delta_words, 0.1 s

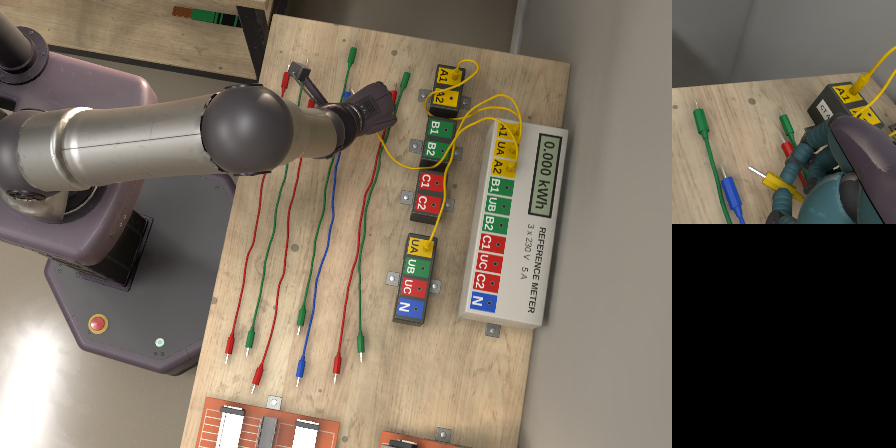R 24 1396 488, -10 98 18, 85 0 53, 0, tips 18 36 106, 19 56 108, 7 44 63, -10 42 56, -22 41 51. Base. Camera 1435, -1 98 20, 100 2 0

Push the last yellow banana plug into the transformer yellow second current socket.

R right 13 up 32 away 1 tipnear 2 ccw 8 tipright 8 open 1t504525481i506476479m500500500r500502499l501500500 B500500500
